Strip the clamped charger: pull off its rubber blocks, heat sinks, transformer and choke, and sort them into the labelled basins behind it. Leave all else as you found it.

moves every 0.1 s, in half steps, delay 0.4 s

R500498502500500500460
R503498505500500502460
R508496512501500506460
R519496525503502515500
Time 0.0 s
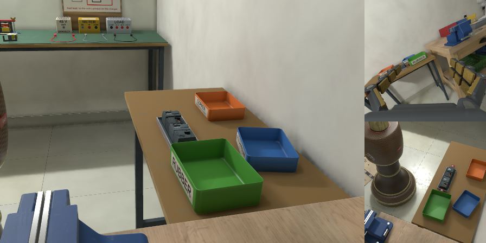C523 R388571391600507496494534406132e319462391

R532496540505502524460
R544494552505502532460
R551494560506504538460
R552494562508504541465
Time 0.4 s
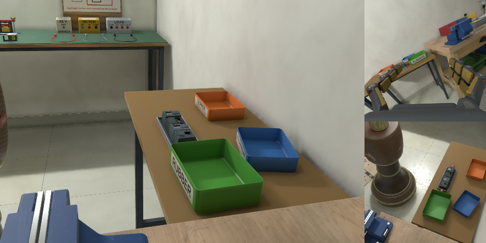C523 R390571393599512496492535406122e321459393

R552496564508504541500
R552496562508502541500
R550494564508502541500
R550492562508502541500
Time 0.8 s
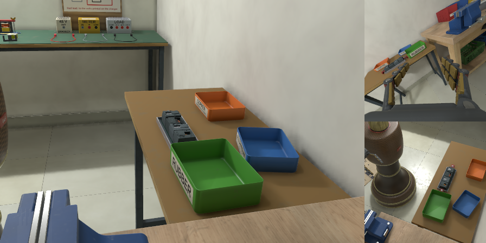C523 R399571403594533494482535408091e331447402

R548492563508504541500e549432635
R548494563506504540500e531446633
R547492565506504538500e518458616
R551492566508504539500e521466592
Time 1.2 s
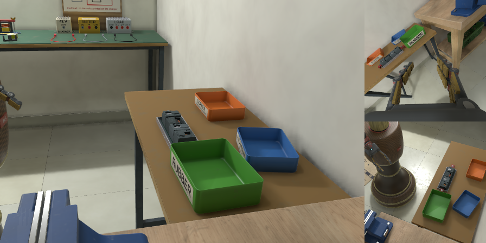C523 R411570417578562495468533411070e352424430

R557492569506506538500
R564496575505508536500
R568502584503512533500
R573504587500516527500
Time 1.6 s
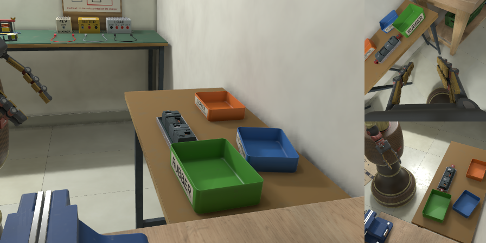C523 R420570429561579496457528414070e356416450

R573504587500516520500
R569504586497518514500
R569510586494520509500
R573510587491522502500
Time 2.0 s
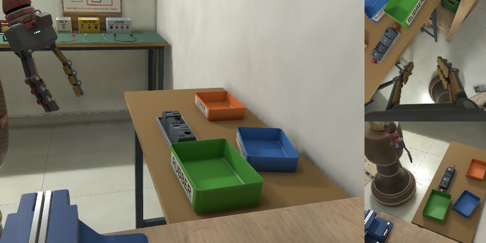C523 R434569445538592494445518419070e365411463

R573510587490526500500
R575510588488526497500
R576512586487526495500
R576514586485526493500
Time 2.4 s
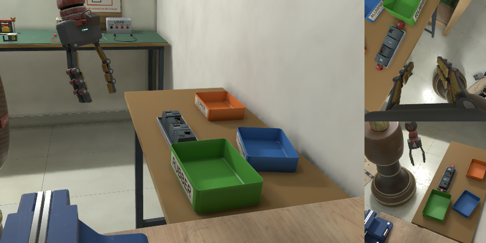C523 R450571463527595486432508427070e379413474

R576514584485528493500
R574512583485528493500
R573512581487528493500
R567512578487524495500
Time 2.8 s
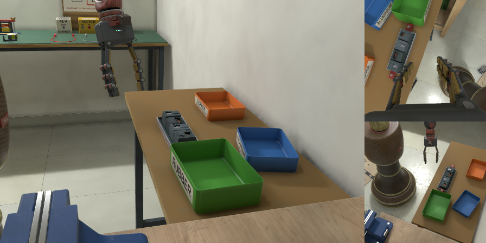C523 R466574481524593472420503441070e390422488

R559512568489522496500
R549508556491518496500
R540504543493514496500
R528502531497510497500
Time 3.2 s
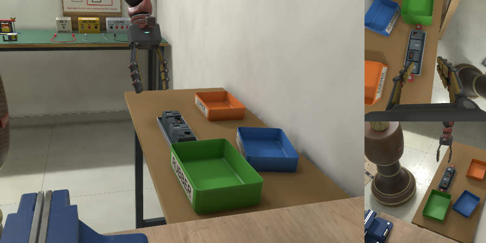C523 R482577499520588457409501458070e402434504

R519500518497508497500
R510498510
hold
hold
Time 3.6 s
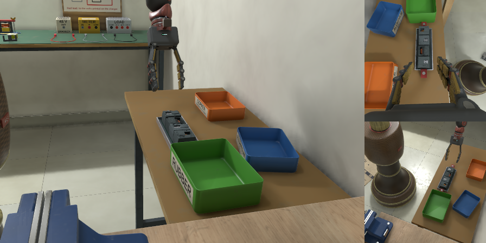C523 R492579511515584448405499470070e411447515

hold
hold
hold
R499494496
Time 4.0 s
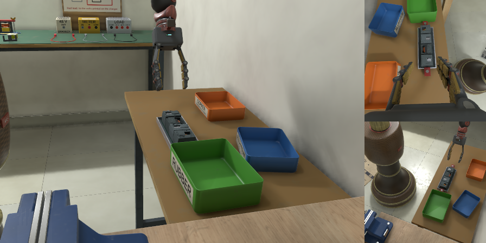C523 R494580513515584447404500473070e413451517

R497494495
R497494495
hold
hold
R499504494
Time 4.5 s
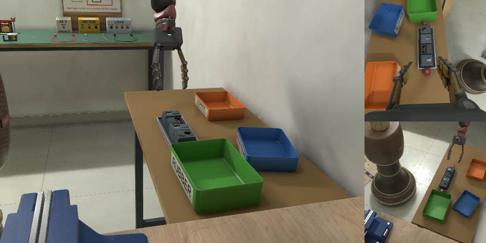C523 R494580513515584447404500473070e413451517

R499516487
R498534479
R500548473
R500556471
R499554475
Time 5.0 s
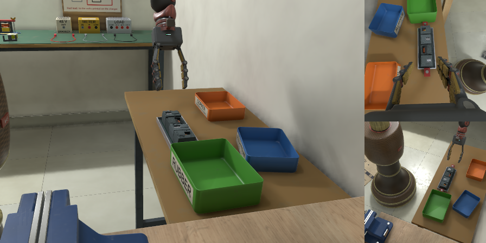C523 R494580512515584447404500473070e413451517

R500546482
R499536487
R499522494
R499512496
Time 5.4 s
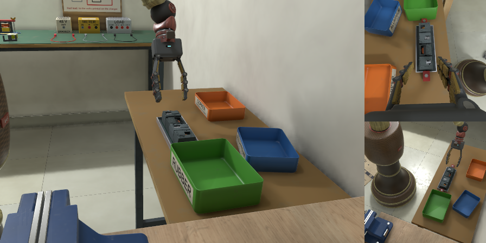C523 R494591507515584447404500473070e417458516

R499504496
hold
hold
hold
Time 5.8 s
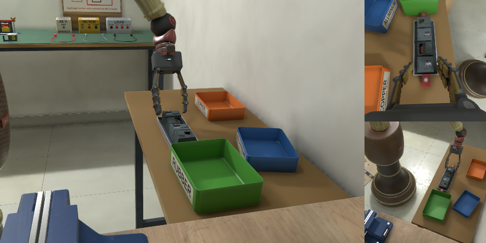C523 R494598505515584447404500473070e419461516

R496496499502500500487
R496498499502500500460
R498498500500500500460
R498498498500500500460
R498496498500500500460
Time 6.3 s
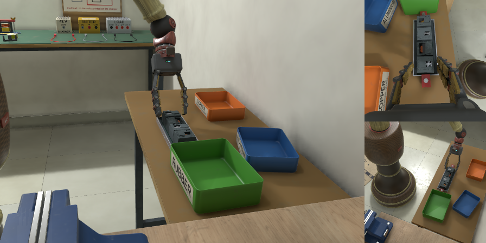C523 R494599505515584448404500473070e420462516

R498496498500500500460
R498496498500500500460
R497496497500500500490
R497496497500500500490
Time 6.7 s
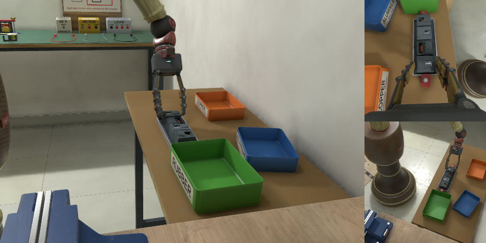C523 R494599505515584448404500473057e420462516

R497494497500500500490
R497488497
R497480497
R497468497
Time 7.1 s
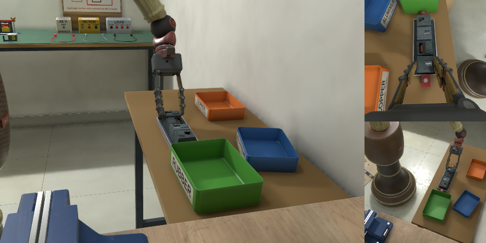C523 R494599505515584448404500473051e420462516

R496458499
R498456498
R498450498
R498456498
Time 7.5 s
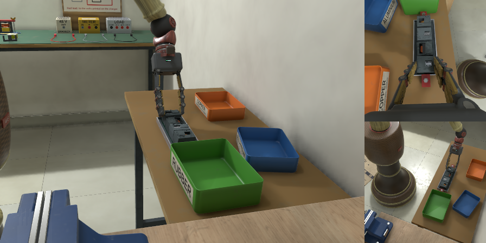C523 R494596505515584448404500473051e419460515

R500468498
R500484498
hold
hold
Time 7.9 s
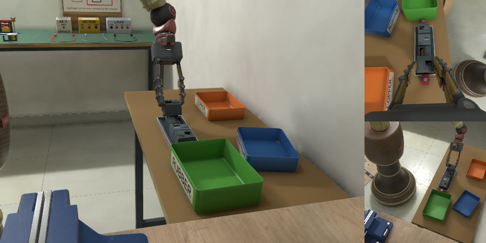C523 R494589505515584448404500473051e417455514

hold
R500494492500496500500
R503492484500492500500
R509488469500482498500
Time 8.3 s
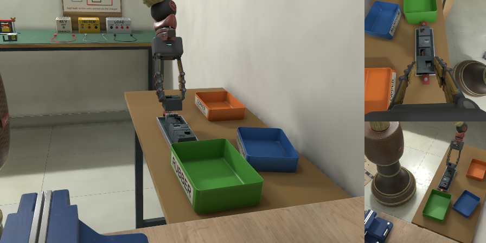C523 R494586505514584447404499473051e415453514

R514486456500474498500
R516482444500466498500
R519482439500462500500
R522482437500462500500
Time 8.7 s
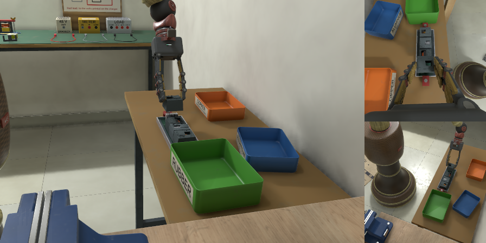C523 R496586503518584448406500467051e415452512

R522482437500462500500
R522484437500460498500
R522484435500460498500
R522486435500460498500
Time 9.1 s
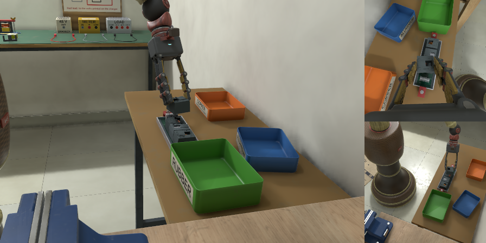C523 R499583492529584454416500446051e413447505

R522486437498460498500
R522488437498460498500
R520490437500462500500
R522490437500462498500
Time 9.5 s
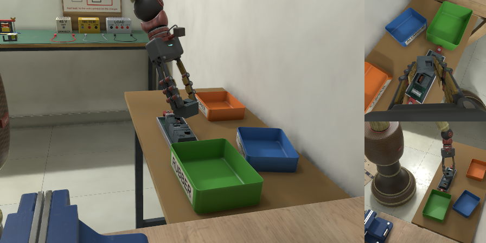C523 R504581479542584464434501425051e411441494

R520494437500462498500
R519496439500460498500
R521494439500460498500
R517498438500460498500
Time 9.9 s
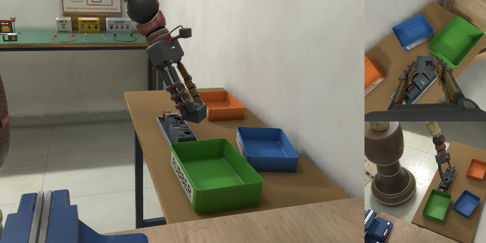C523 R510579465552583479461501408051e409439479

R517498438498462498500
R519498439498462498500
R518498443500464498500
R517500448500468500500
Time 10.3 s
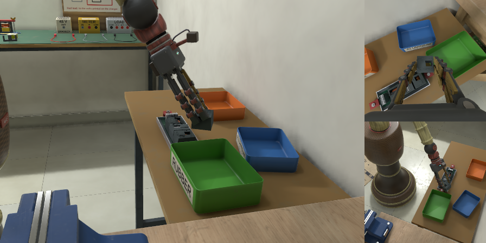C523 R514579454556583493486501401051e408441470

R513500458498472500500
R511496468498478498500
R505496477500482498500
R504496482500488498500
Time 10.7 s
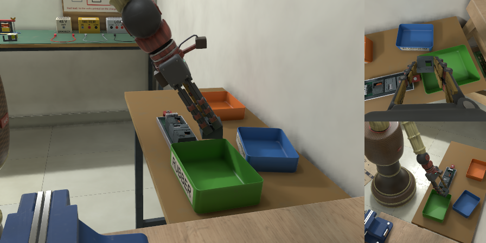C523 R518579441556582508513501401051e409446457

R502496490
R499496496498498500500
hold
R496496501500498500500
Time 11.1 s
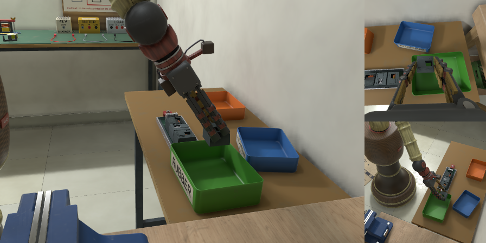C523 R521580435555582516528501404051e411450450

hold
R498496502
hold
R499504504
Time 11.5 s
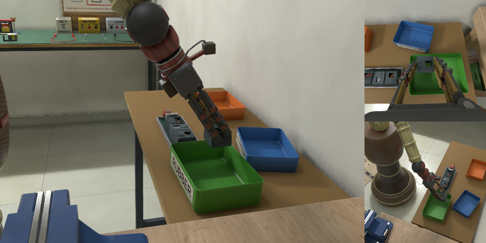C523 R521580433555582517530500405051e412450448

R500516502
R503536503
R507550504
R507560506
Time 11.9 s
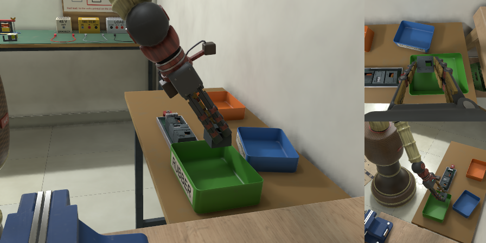C523 R521580433554582517530500405051e412451448

R507556506
R505546505
R503532503
R502520502
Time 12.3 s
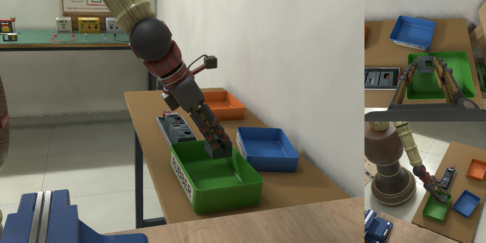C523 R523589434554582518530500405051e415456447

R500512502500500500510
hold
hold
hold
